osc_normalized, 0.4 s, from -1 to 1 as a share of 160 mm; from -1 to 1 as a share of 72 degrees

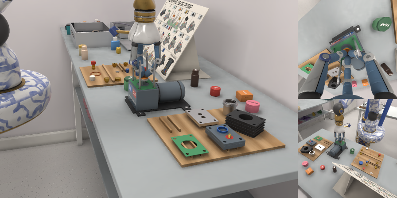R 385 -299 109, 0 0 -100, 99 11 0, 5, tips 0 -10 146, 10 6 146, -8 6 146. Base. Camera -198 -958 406, 62 67 -40, 74 -67 3

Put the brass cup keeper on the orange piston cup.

[0.003, 0.010, 0.286, 0.000, 0.000, 0.003, 0.56, 0.000, -0.057, 0.006, 0.044, 0.022, 0.000, -0.049, 0.020, 0.005, 0.000, 0.000, 0.000]
